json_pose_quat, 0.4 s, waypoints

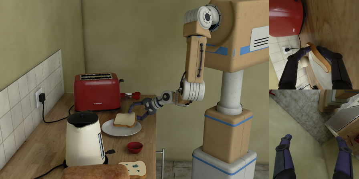R 365 -367 1399, 0 0 -100, 0 100 0, 126, tips 0 -74 146, 0 74 147. L 346 370 955, 77 38 -52, -46 -23 -85, 11, tips 0 14 146, 0 -14 146. Camera -795 1341 1621, 71 -62 -33, -66 -75 0
{"right": {"position": [0.365, -0.367, 1.399], "rotation": [0.001, 0.000, -1.000, 0.000], "gripper": 0.126, "thumb": [0.000, -0.074, 0.146], "index": [0.000, 0.074, 0.147]}, "left": {"position": [0.346, 0.370, 0.955], "rotation": [0.416, -0.741, 0.459, -0.259], "gripper": 0.011, "thumb": [0.000, 0.014, 0.146], "index": [0.000, -0.014, 0.146]}}

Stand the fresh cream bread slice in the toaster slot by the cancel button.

{"left": {"position": [0.344, 0.368, 0.973], "rotation": [0.424, -0.736, 0.458, -0.261], "gripper": 0.002, "thumb": [0.000, 0.011, 0.145], "index": [0.000, -0.009, 0.145]}}
